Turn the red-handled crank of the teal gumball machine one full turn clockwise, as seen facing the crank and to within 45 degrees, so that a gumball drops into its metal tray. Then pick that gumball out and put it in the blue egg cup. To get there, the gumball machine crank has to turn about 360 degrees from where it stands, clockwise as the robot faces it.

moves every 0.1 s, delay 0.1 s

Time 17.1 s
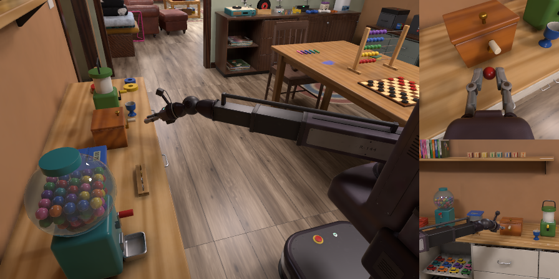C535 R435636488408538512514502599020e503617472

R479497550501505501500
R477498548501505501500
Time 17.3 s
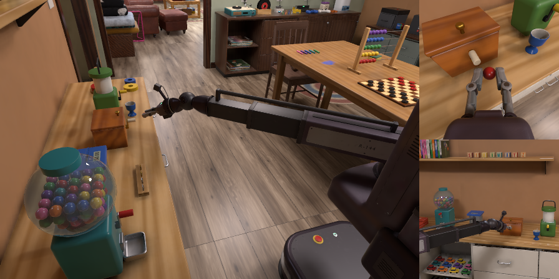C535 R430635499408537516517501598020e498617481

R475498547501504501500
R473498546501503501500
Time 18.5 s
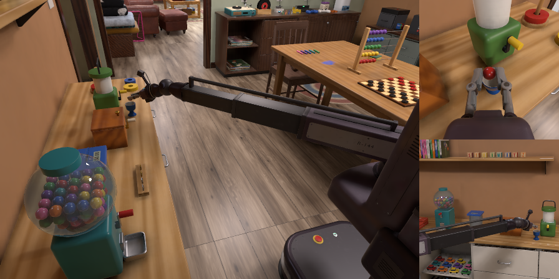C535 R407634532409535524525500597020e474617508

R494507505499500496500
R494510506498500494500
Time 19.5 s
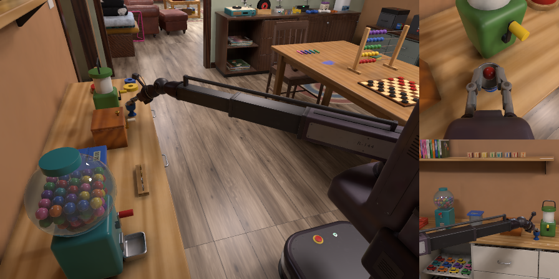C535 R405641534416550522525500597020e468617511

hold
R500500500500500500510
R500500500500500500508
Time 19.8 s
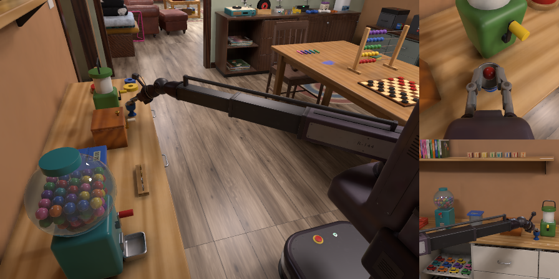C535 R405641534416550522525500597021e468617511

hold
hold
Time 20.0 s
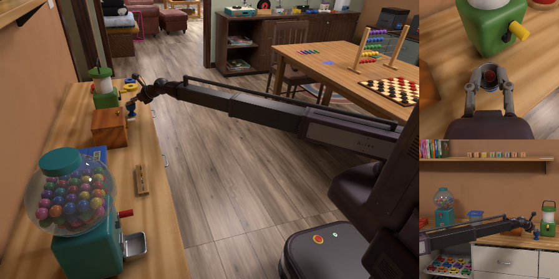C535 R405641534416550522525500597029e468617511

R501497500500500502500
R503492499501500505500
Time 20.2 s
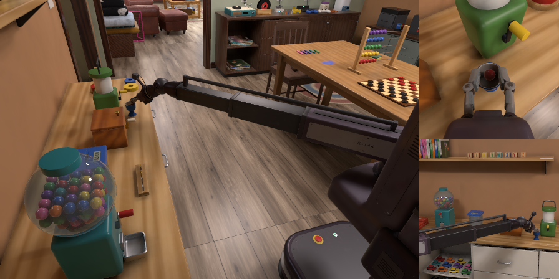C535 R405641534416550522525500597029e468617511

R509486498503500509500
R515480496504500512500
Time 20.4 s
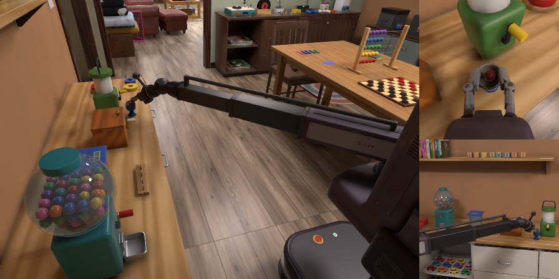C535 R405640534414547522525500597029e469617511

R524478493503500513540
R532480491503500512540
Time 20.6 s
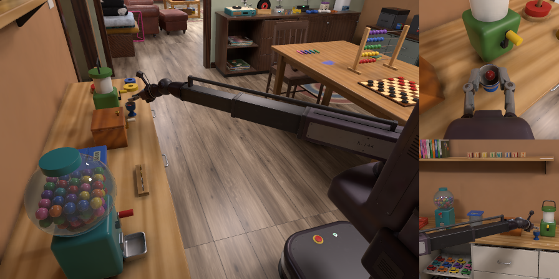C535 R410635533410536524525500597029e478617508

R533483491503500510540
R527486493502500508534
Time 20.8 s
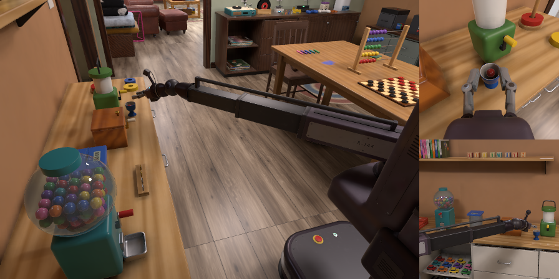C535 R417631531407528524525500597041e486617506

R517491495502500505500
R507496498
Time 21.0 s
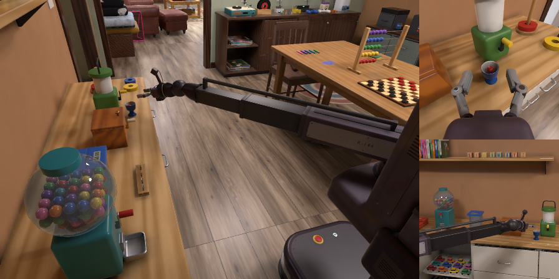C535 R423628530406522525525500597065e491617504

R501499500500500501500
hold
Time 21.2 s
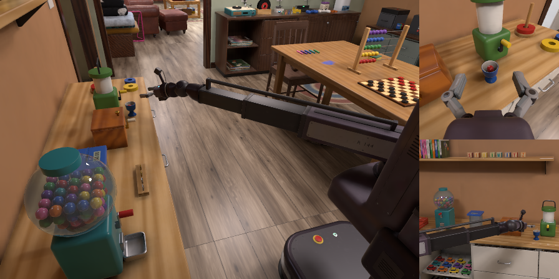C535 R424628529406521525526500597070e491617504

hold
hold
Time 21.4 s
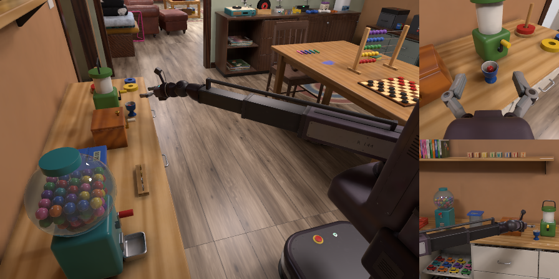C535 R423628529406521525526500597070e491617504

hold
hold
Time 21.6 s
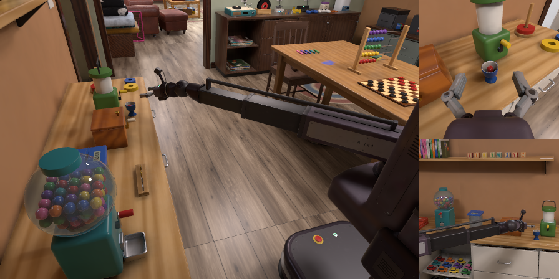C535 R423628529406521525526500597070e491617504

hold
hold
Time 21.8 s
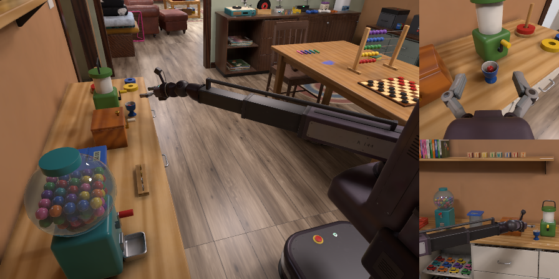C535 R423628529406521525526500597070e491617504

hold
hold
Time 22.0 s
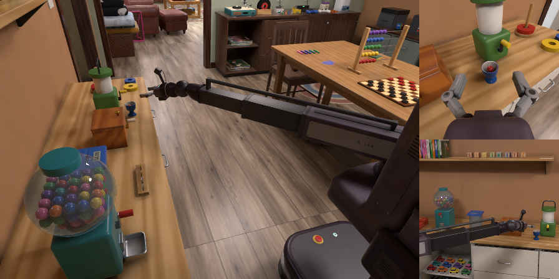C535 R423628529406521525526500597070e491617504

done
